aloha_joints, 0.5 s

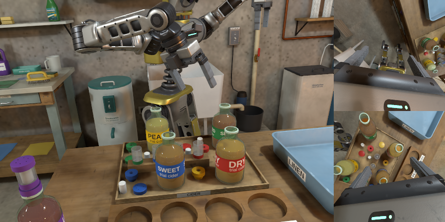R joints 49 101 -36 106 -65 80 -71, 370 -430 315, 31 29 -91, 95 -20 26, 110. L joints 136 34 -104 97 -51 98 -118, 382 128 427, 0 0 -100, 0 -100 0, 110. Torso joints 468. Base. Camera 717 -1050 529, -55 74 -38, 82 57 -5
[2.366, 0.585, -1.813, 1.698, -0.897, 1.709, -2.063, 1.00, 0.855, 1.770, -0.625, 1.853, -1.137, 1.401, -1.240, 1.00, 0.468, 0.000, 0.000, 0.000]

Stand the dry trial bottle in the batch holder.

[2.367, 0.584, -1.812, 1.695, -0.897, 1.711, -2.064, 1.00, 1.093, 1.576, -0.908, 1.764, -1.249, 1.398, -0.849, 1.00, 0.468, 0.000, 0.000, 0.000]
